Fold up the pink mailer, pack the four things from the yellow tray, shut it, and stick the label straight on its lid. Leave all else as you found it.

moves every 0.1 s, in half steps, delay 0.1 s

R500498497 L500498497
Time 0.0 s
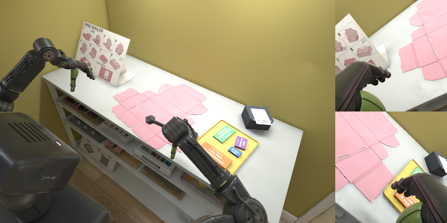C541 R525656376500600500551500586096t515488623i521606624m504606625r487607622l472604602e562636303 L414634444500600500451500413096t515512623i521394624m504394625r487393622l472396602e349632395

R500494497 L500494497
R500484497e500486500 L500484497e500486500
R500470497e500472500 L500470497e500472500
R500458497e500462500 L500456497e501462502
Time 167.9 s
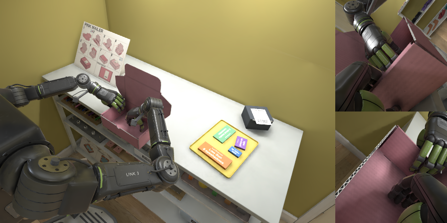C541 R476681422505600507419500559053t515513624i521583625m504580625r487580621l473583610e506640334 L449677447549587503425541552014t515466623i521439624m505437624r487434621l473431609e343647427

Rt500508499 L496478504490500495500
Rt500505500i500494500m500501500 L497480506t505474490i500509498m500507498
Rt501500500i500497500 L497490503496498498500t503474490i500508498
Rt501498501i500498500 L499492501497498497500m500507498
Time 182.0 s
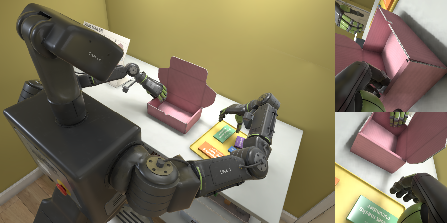C541 R586663414500600500433500575082t514498625i521595625m504595625r487595621l473596607e569623334 L501671471529590533418505557024t515473624i521434625m504434625r488433622l473431609e401633440

L487436501473496514500t500504500i500496500m500496500r500496500l500496500
L470444512474490507500
L448456526476484503500t500506500i500495500m500495500r500495500l500495500
L429464538477478499500l500496500
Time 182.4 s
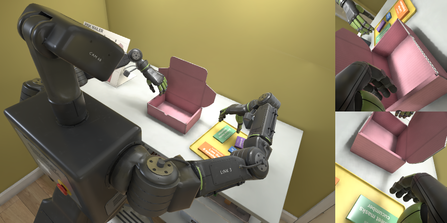C541 R587663414500600500433500575082t514498625i521595625m504595625r487595621l473596607e569623334 L498659470517597515415507553031t515476624i521430625m504430625r488429622l473427609e406626443

L420468543480474496500t500506500i500494500m500494500r500494500l500494500
L418472543482472495500e444484495
L419472545482472495500t500506500i500494500m500494500r500494500l500494500e446478495
L417472546482472495500e454482494
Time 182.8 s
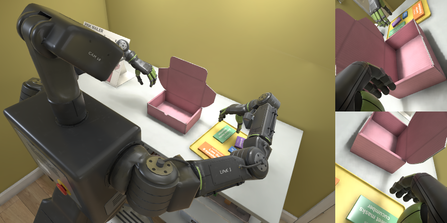C541 R586663414500600500433500575082t514498625i521595625m504595625r487595621l473596607e569623334 L482652479518598503408516535044t515482624i521424625m504424625r488423622l473421609e395623443

L433476537486478497500
L467488517492488500500
hold
hold
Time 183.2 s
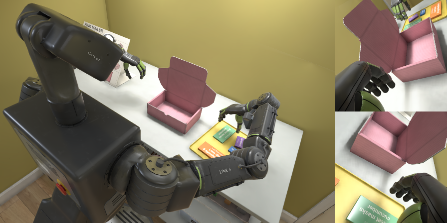C541 R586663414500600500433500575082t514498625i521595625m504595625r487595621l473596607e569623334 L469648486521598496404521518052t515486624i521420625m504420625r487419622l473417609e387620441

hold
hold
hold
hold
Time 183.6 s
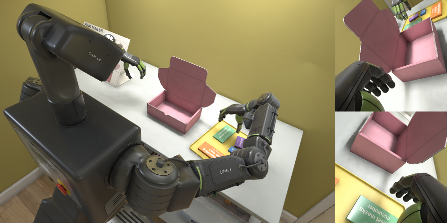C541 R586663414500600500433500575082t514498625i521595625m504595625r487595621l473596607e569623334 L469648486520598496404521518052t515487624i521420625m504420625r487419622l473417609e387620441

hold
R492524500t501503500i500496500m500496500r500497500l500497501
R484550504500498500500i500495500m500495500r500495500l500496502
R483564505t500503500m500495500
R490560504t500503500i500498500
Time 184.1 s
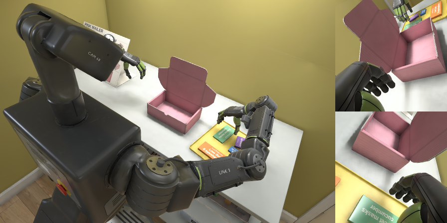C541 R585668415500600500433500574077t515500625i521591625m504592625r487592621l473593608e568625334 L469648486520598496404521518052t515487624i521420625m504420625r487419622l473417609e387620441

R494544500t500501500m500499500
R497524497t500505500i500496500m500498500
R500512497t500500499i500499500m500499500 L499496496
R500508497t500505500i500497500m500498500
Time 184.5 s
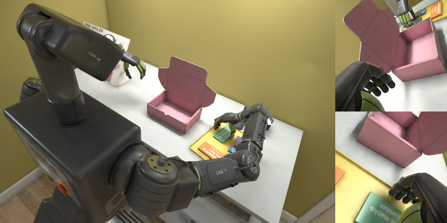C541 R583678416500600500433500574071t515503625i521589625m504589625r487590621l473592608e566629335 L469648486520598496404521518052t515487624i521420625m504420625r487419622l473417609e387620441

R500506497t500499500i500502500m500501500
R500506497
hold
L500498497
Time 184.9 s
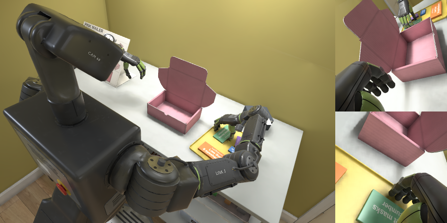C541 R584680415500600500433500574069t515505625i521589625m504589625r487590621l473592608e565630336 L469648486520598496404521518052t515487624i521420625m504420625r487419622l473417609e387620441

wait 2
R499502496
R499504496
hold
R500502497
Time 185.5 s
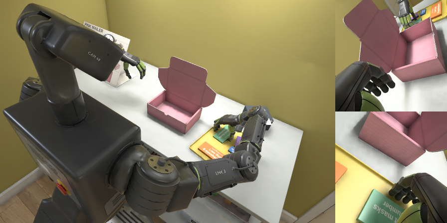C541 R583681415500600500433500574071t515504625i521589625m504589625r487590621l473592608e565630336 L469648486520598496404521518052t515487624i521420625m504420625r487419622l473417609e387620441

hold
hold
R499502499t500504500i500495500m500495500r500495500l500494501
R497502500l500493501
Ri500495500m500495500r500495500l500494500
